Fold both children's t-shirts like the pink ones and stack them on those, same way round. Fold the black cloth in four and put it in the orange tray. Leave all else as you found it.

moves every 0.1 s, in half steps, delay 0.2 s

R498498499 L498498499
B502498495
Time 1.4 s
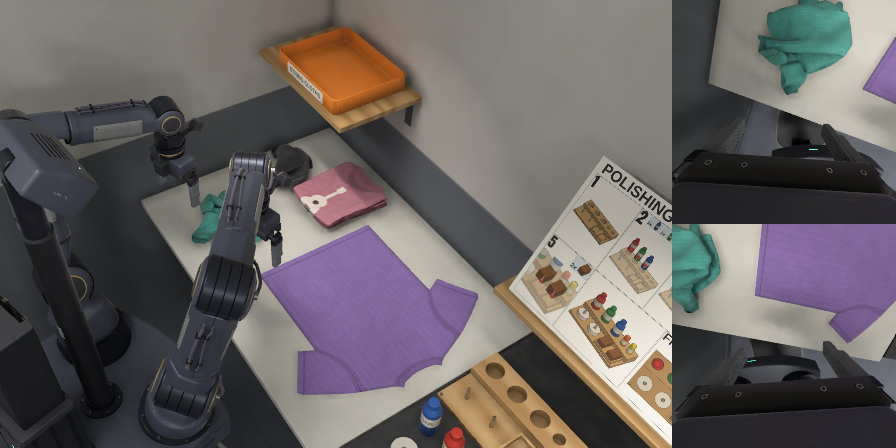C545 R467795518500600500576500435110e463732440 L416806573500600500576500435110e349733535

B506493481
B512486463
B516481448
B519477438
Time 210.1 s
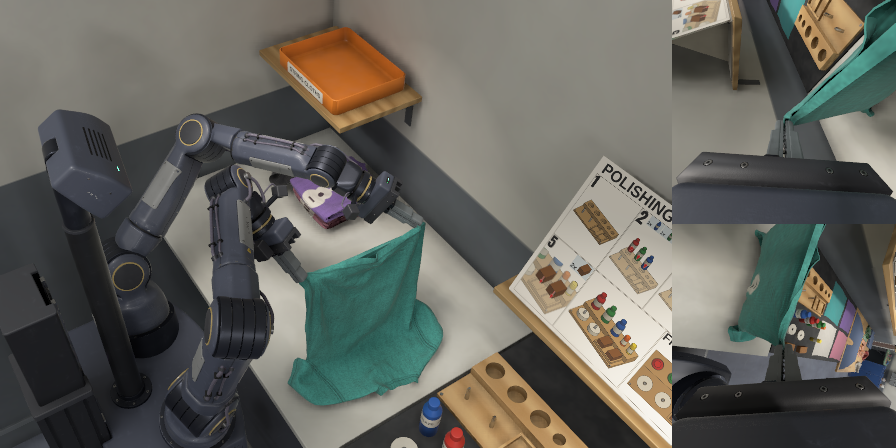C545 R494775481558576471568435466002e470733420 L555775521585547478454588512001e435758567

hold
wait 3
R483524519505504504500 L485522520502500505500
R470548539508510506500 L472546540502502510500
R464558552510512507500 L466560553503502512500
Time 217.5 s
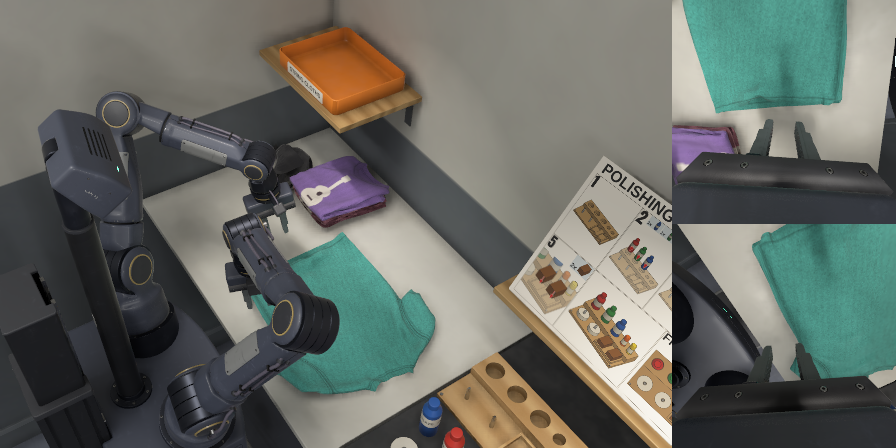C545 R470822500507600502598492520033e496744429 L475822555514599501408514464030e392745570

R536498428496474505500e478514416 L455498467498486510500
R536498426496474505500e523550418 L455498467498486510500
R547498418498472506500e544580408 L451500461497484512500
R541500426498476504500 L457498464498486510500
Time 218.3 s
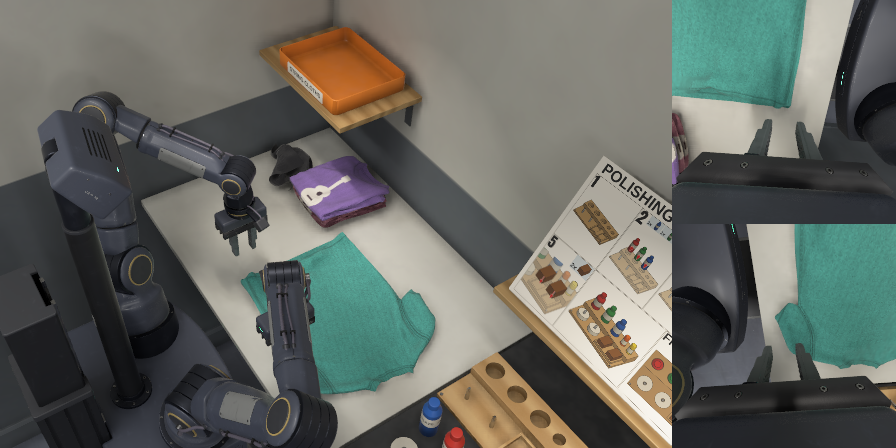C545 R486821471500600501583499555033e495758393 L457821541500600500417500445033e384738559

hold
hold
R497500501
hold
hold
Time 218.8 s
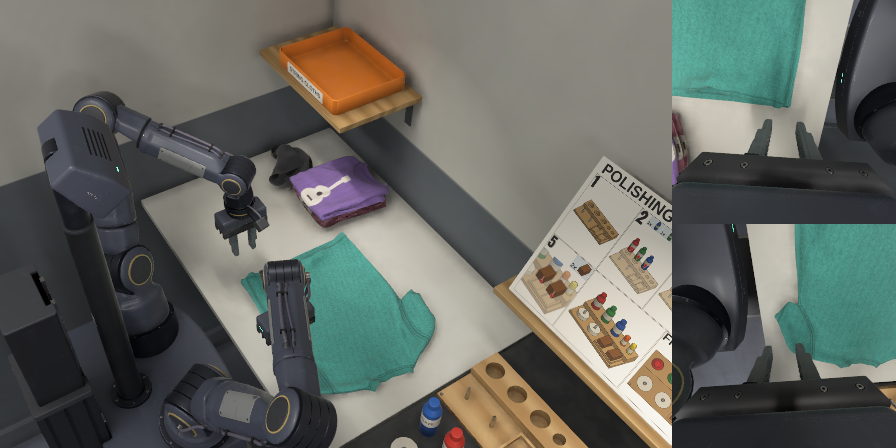C545 R486821471500600500584500555033e495758394 L457821542500600500416500445033e385738560

hold
R498520499 L501520494
R497540501501500498500 L503540488503500499500
R497546501 L504548486e528516530
R497544501503500497500 L504544486502500496500e526516526
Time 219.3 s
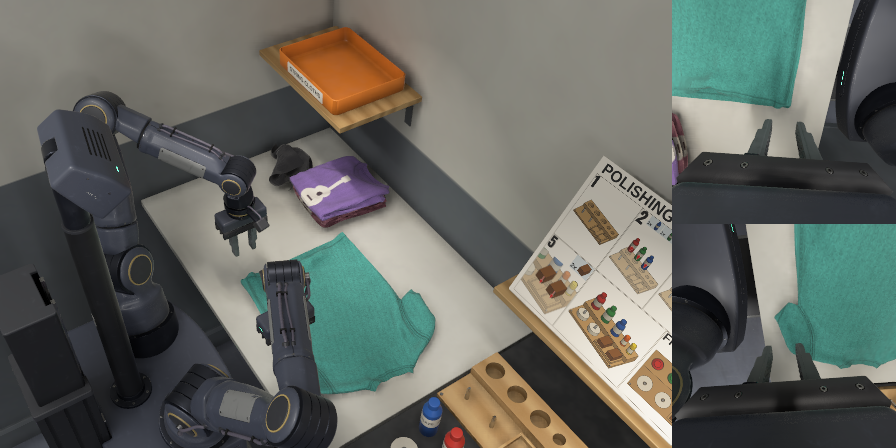C545 R486823471500600500584500555033e496757394 L457823541500600500416500445033e386738561

R497542501503500497500 L503542488502500496500
R498540499 L502540490502500496500
R498536499502500496500 L501538492
R499536502 L501536492501500498500
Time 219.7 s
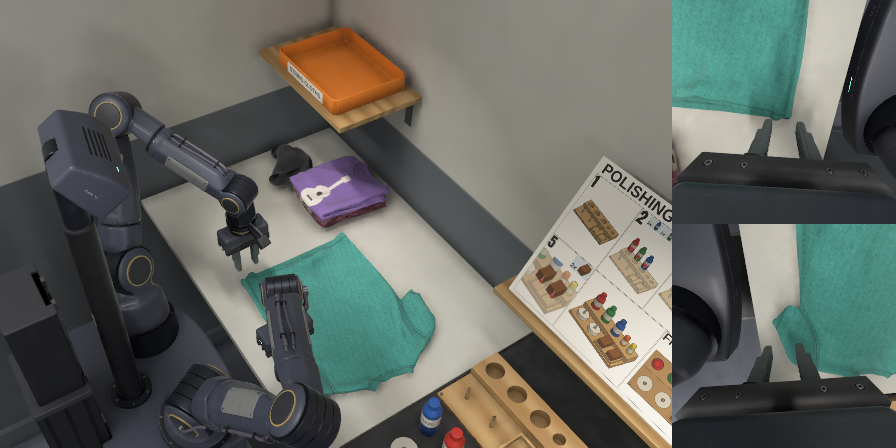C545 R485833472502600501584498555033e497758396 L458833539502600502416502445033e392742566

R497532501503500497500 L501532494502500496500
R497530501 L500530496502500496500
R498526499 L499526497
R498526499 L498526499
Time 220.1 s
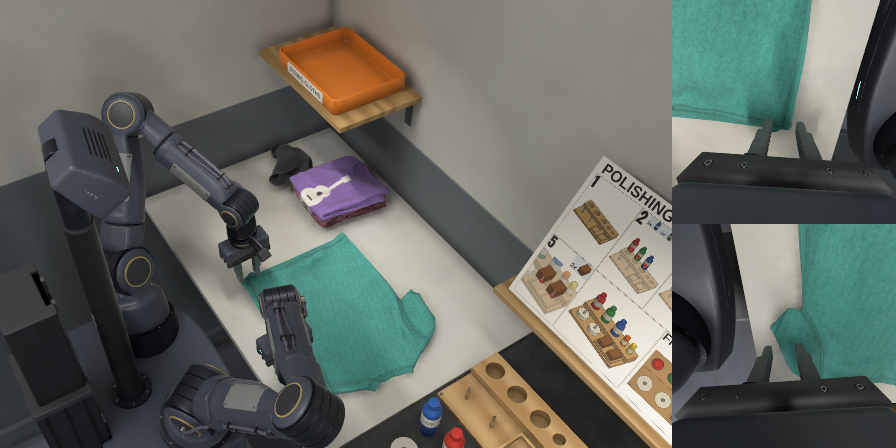C545 R486841472504600502584495555033e498758398 L459841537503600502416504445033e397744569

R498524499 L497524501
R498522499 L498522499
R498518499 L498518499
R498516499 L498516499
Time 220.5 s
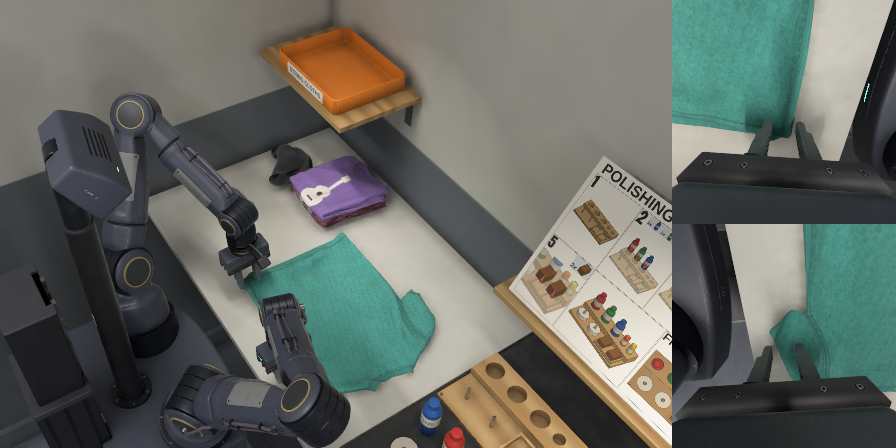C545 R485847472504600503584495555033e501759400 L459847537504600503417505445033e401746571

L498510499
R498504499
hold
hold
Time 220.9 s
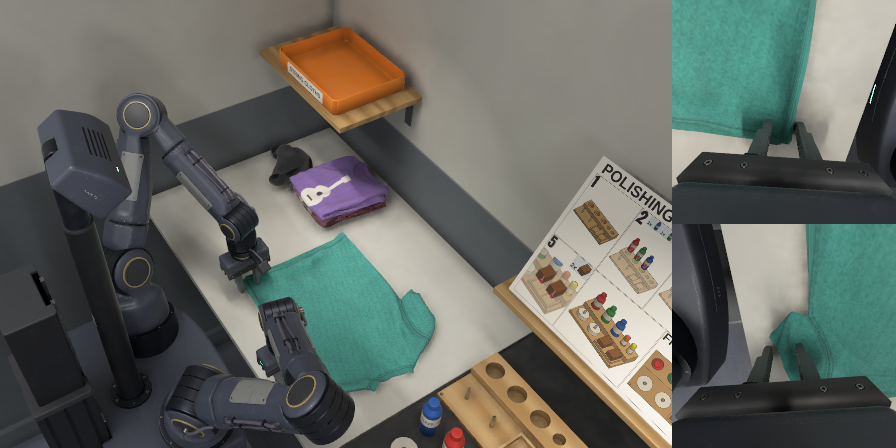C545 R485850472505600503584494555033e502759401 L459850537504600503417505445033e403747572

R500504500500500500496 L501500503500500500495
R502504501500500500490 L503500503500500500489
R504504502 L503500503
R506504502499500502485 L505500504500500500484
R504504502 L505500504
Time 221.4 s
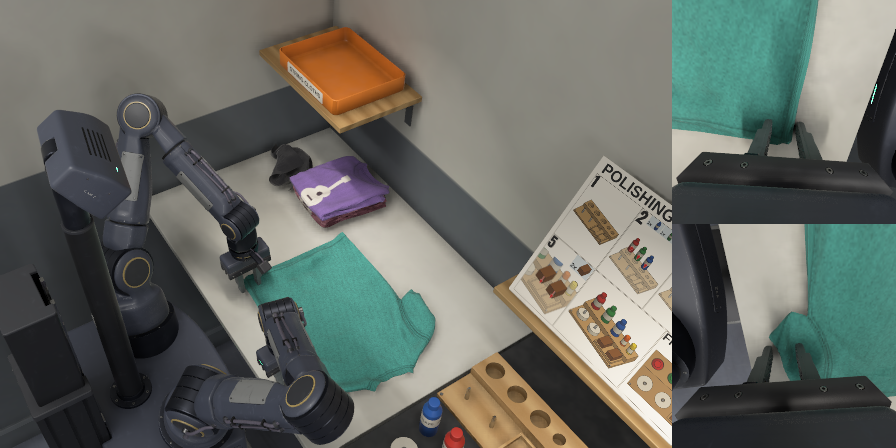C545 R486850472505600504584493555030e502759402 L459850537504600503417505445033e403747572

R502506501497500501494 L504500502500500500478
R504506502 L506500502
R504506502499500502497 L505500504500500500474
R506506502 L505500504
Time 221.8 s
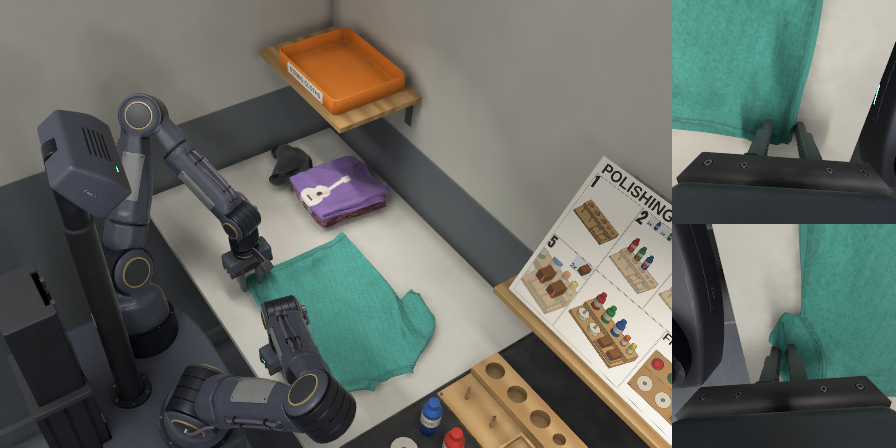C545 R487850473505600503583494555011e503759402 L460850538504600503417505445033e404748572

R504506502499500502495 L503502503500500500491
R504506502 L503502503500500500495
R503506499
hold
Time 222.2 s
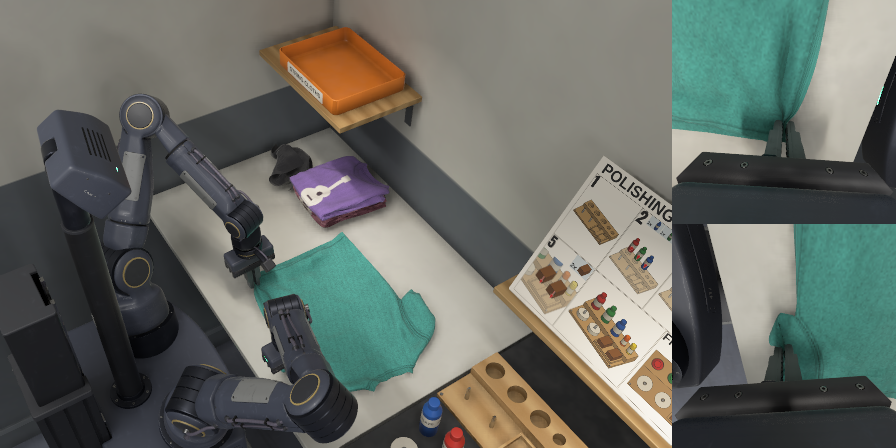C545 R488849474505600503583494555003e504760403 L462850539505600503417505445005e404748573

hold
hold
hold
hold
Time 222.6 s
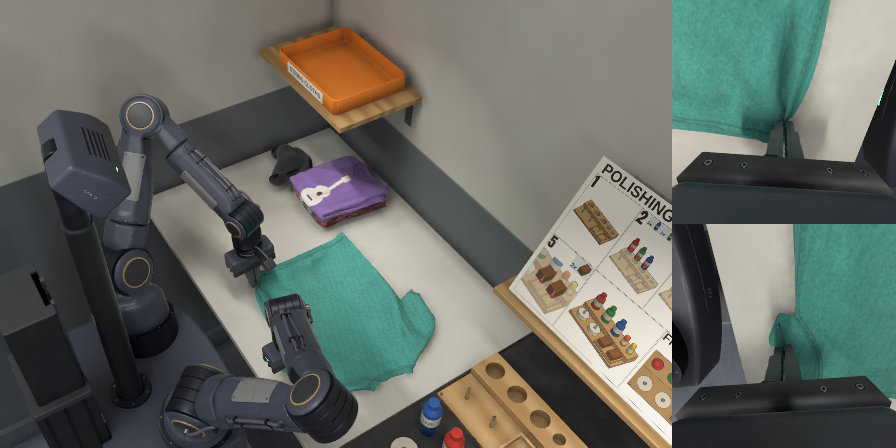C545 R488849474504600503583495555003e504760403 L462850539505600503417506445003e404748573

R501498498497500501500 L500498500498500504500
R503490499496500505500 L500496500497500507500
R504484502495500507500e507510499 L499492502495500507500
R505476504494500508500e509508500 L499488502494500508500
R507472505493500510500 L501486503494500508500
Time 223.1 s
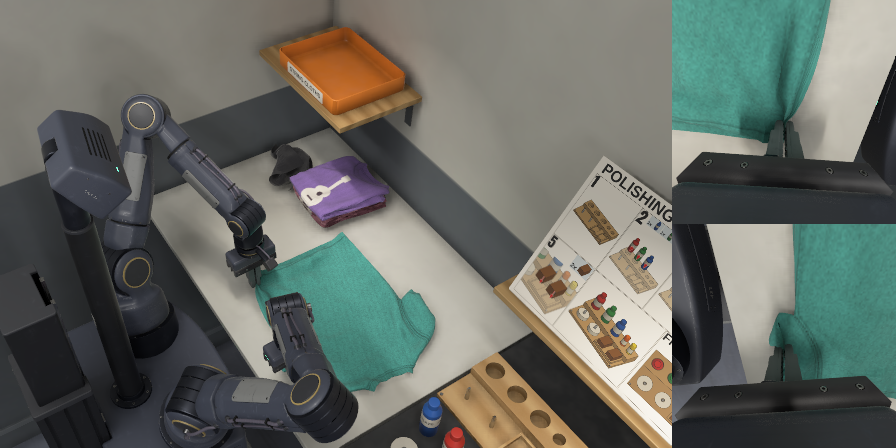C545 R489849474503600502583497555003e504760403 L462849539502600502416503445002e405749573

R510470507493500510500 L504486502493500510500
R515470511493500510500 L506486502493500510500
R520470515493500510500 L508486506493500512500
R525470517493500512500 L509486508493500512500
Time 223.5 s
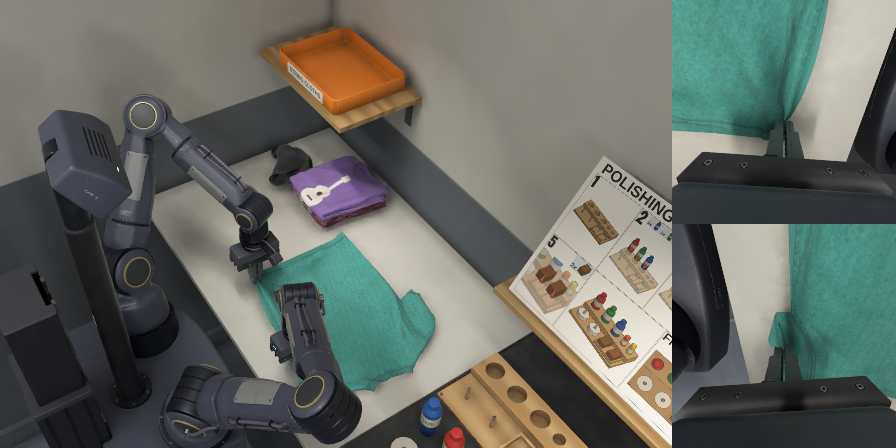C545 R491843475495600497583506555003e506762404 L463846540495600497417494445002e406751575

R531470520493500512500 L509486508493500512500
R536472522490500513500 L512486507492500514500
R539476526490500513500 L514486508490500513500e524526519
R544480530490500513500e535528544 L515488511490500513500
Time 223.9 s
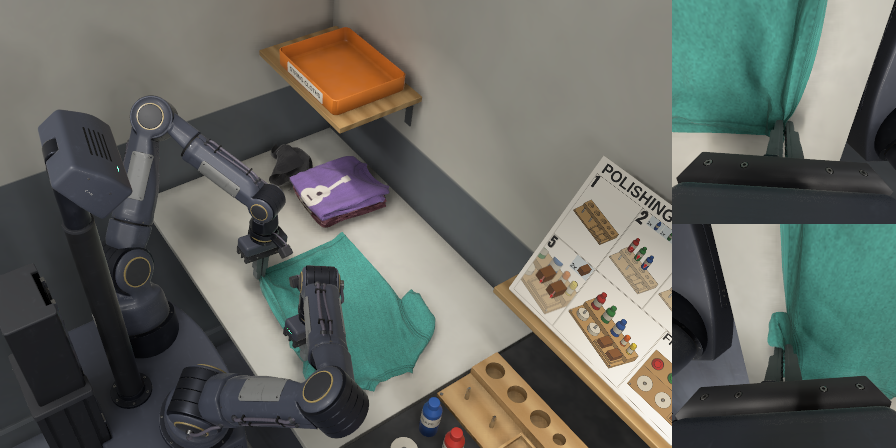C545 R496837479487599492583515554003e509763407 L465844541487599492417485446002e408753577

R544484530490500513500e535532546 L516490513492500514500
R544490530492500514500e531532548 L517492512492500514500
R546494531493500512500e529530550 L517494512492500514500
R544498530491500511500 L517496512492500514500
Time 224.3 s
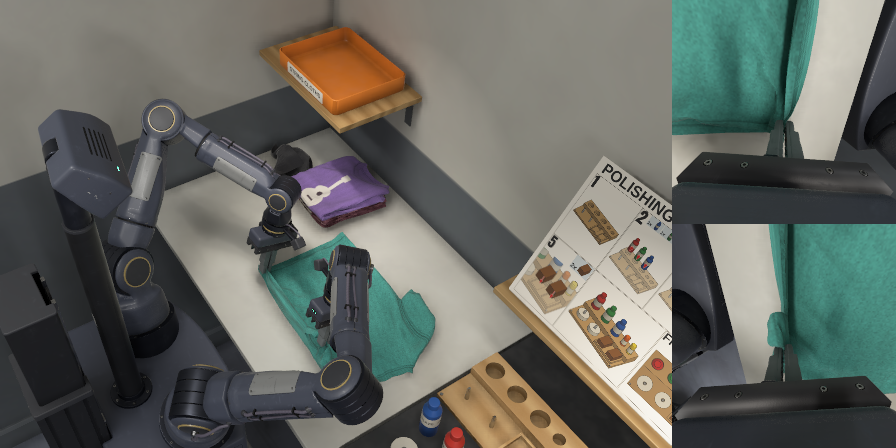C545 R506833485477596485580528553003e516769416 L469841544477596485420473447002e414758580

R541504526490500513500e520520554 L515498511492500514500
R538510523490500513500e512512553 L512502507490500513500
R532514521493500512500e508508552 L510504507490500513500
R527518518493500510500e505506548 L508506508493500512500
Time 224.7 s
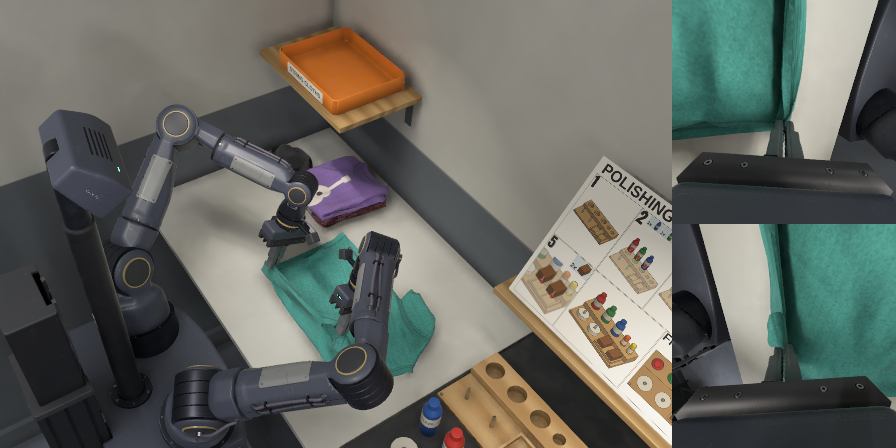C545 R515832491467592478577539551003e521774427 L473840546467592479423461449002e420763582

R523520517493500510500e503506547 L508506506493500512500
R517520512493500510500e502508540 L506506502493500510500
R512520507493500510500e503508538 L503506503493500510500
R508520506494500508500e503510534 L503506503494500508500
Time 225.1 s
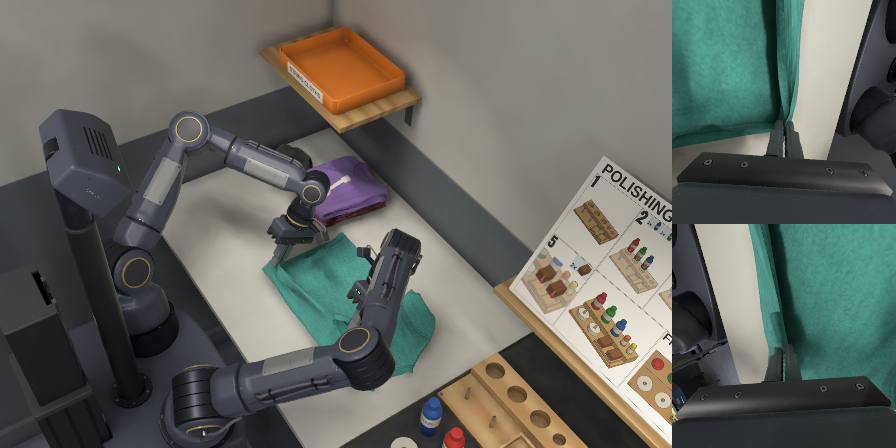C545 R522836496460587473573548548003e522775437 L475842548459587473427451452002e426769583

R507520505494500508500e502514529 L502508501494500508500
R504520502495500507500 L500508500495500507500
R500516500496500505500 L500506500497500507500
R498508499497500503500 L498502499
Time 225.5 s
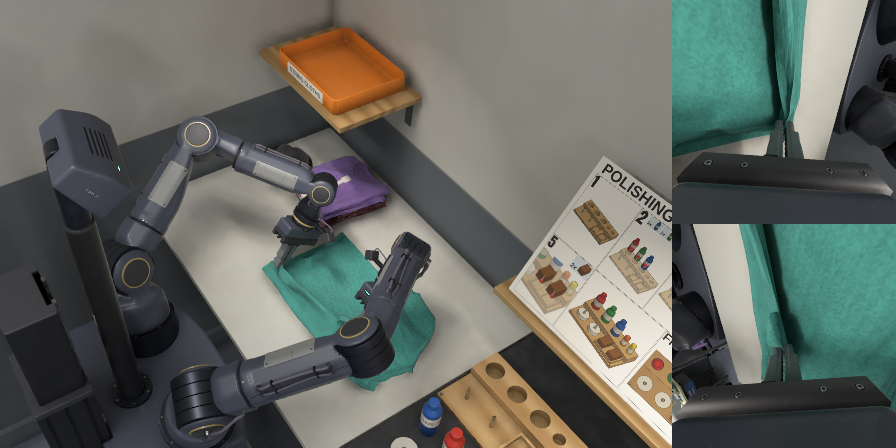C545 R525841497453582469569557545003e523778445 L476844548453582469431443455002e430774584

R498502499499500502500 L498500499499500502500
hold
hold
hold
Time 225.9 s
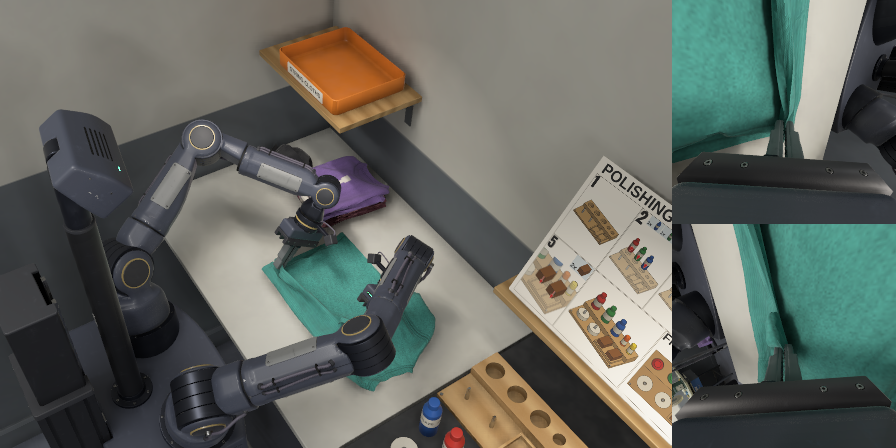C545 R525843497451581468568559544003e523779446 L476844549451581468433441455002e431775583

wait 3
R504500502 L498500499
R507504503e498500514 L500502500
R507504503e497496516
R506502502500500500510e496496514 L500500500500500500510
R504500502500500500506 L500500500500500500506
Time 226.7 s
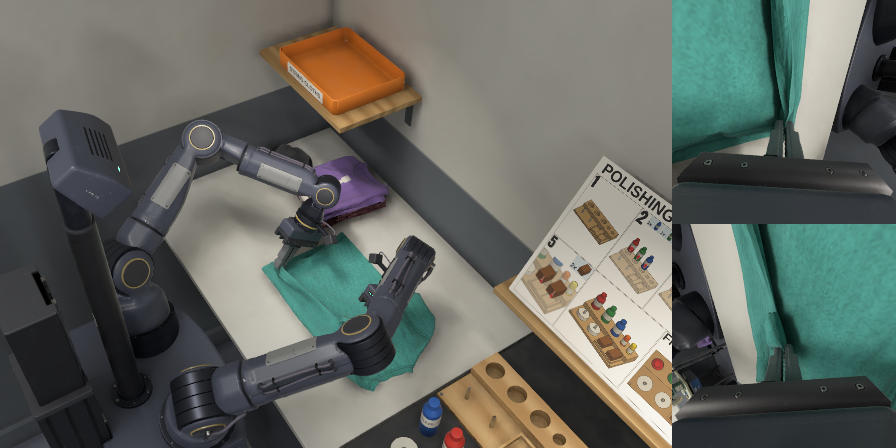C545 R526844498451581468568559545003e523779447 L476845549451581468433441455002e431775584

R502500501500500500511 L500500500500500500511
L500498500
L500498500
R498498499
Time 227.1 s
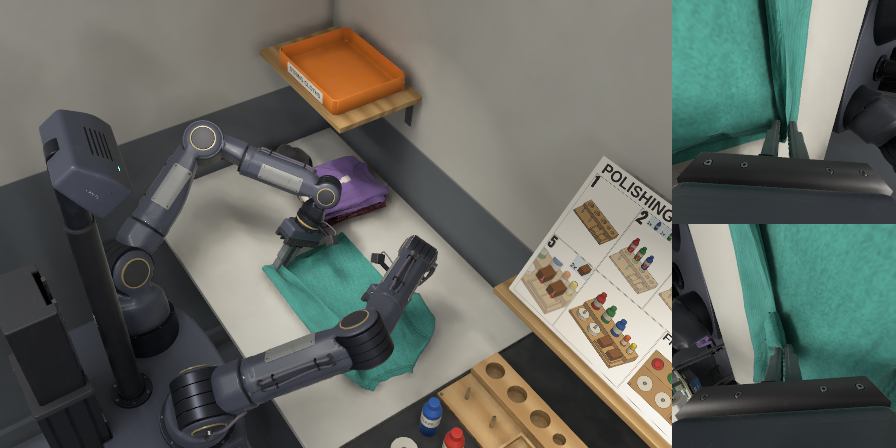C545 R527844499451581468568559545006e522779448 L477845549451581468433441455007e432775584

hold
hold
hold
hold
hold
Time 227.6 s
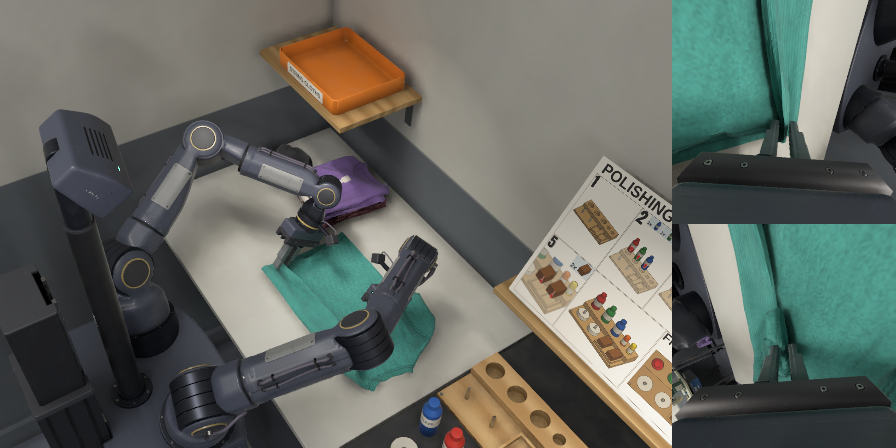C545 R527844498451581468568559544014e523779448 L477845549451581468433441455013e432776584

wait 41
R498498499500500500506 L498500499500500500506
R500498500 L500500500
L502498501
R503494503 L504492502
R507488505 L507488505
R512480507 L509480508
R516474509e492492523 L513474510
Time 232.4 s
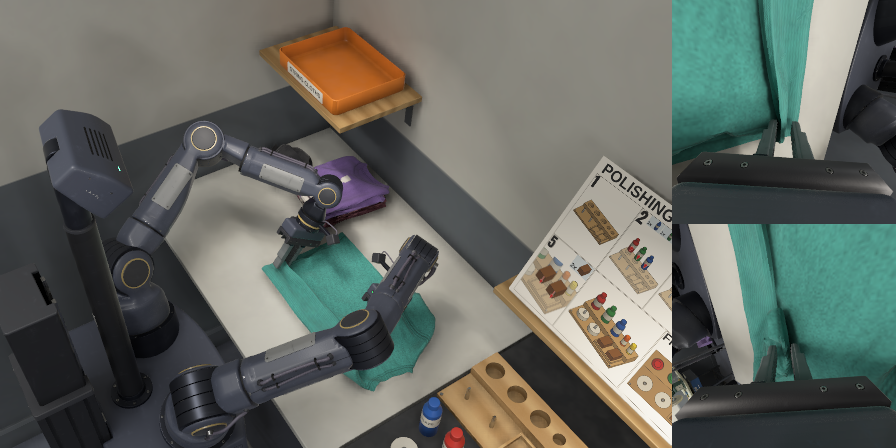C545 R528844499451581468568559544020e522779449 L477845549450581468433441455019e432776583

R517468512e489488530 L519468512
R518466514e488492532 L520468513
R520474515e489496536 L520474513
R522480514501500498503e480486546 L522478514501500498503
